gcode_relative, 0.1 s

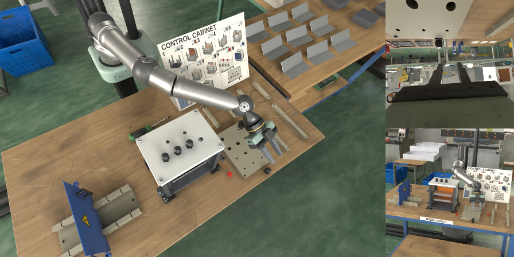R 890 311 95, 85 17 -50, -19 98 0, 35. Base. Camera 935 -81 750, -40 26 -88, 52 86 2

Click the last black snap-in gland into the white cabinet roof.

G91 G1 X1.7 Y-2.2 Z-8.1
